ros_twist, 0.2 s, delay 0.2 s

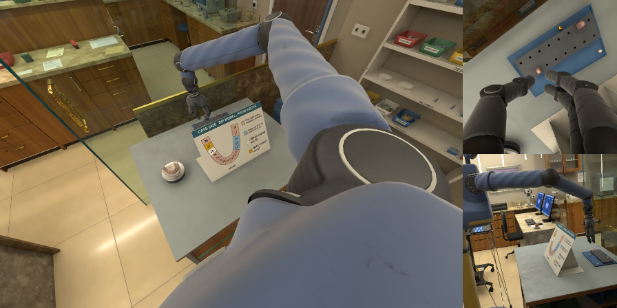R 847 -539 999, 2 -15 -99, -75 -66 9, 17, tips 0 -21 176, 15 19 178, -15 19 178. Base. Head -45 52. Camera 112 -62 1730, 43 -43 -79, -71 -71 0

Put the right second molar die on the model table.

twist: {linear: {x: 0.016, y: -0.193, z: -0.029}, angular: {x: 0.17, y: 0.04, z: -0.55}}
gripper: {position: 0.017}
thumb: {thumb_x: 0.000, thumb_y: 0.000, thumb_z: 0.000}
index: {index_x: 0.000, index_y: 0.000, index_z: 0.000}
middle: {middle_x: 0.000, middle_y: 0.000, middle_z: 0.000}
cmd_vel: {linear: {x: 0.000, y: 0.000}, angular: {z: 0.00}}
head: {pan: 0.00, tilt: 0.00}
